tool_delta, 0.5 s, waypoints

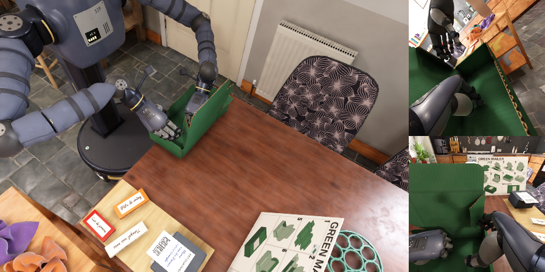R -65 723 518, 47 82 33, 56 1 -83, 75, tips 15 2 124, 19 91 125, 4 92 125, -12 92 122, -27 93 108. L 0 847 607, -1 98 -21, 42 19 89, 0, tips 12 -51 121, 21 -44 123, 4 -52 125, -13 -51 121, -28 -53 109. Base. Camera 1612, 5 84 54, 100 -6 0

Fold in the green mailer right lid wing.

R528522523493500510498t500500500i504498501m499500500r500500500l500501500 L502507521498501500500t506477487i499511494m501510495r500500500 B500500500
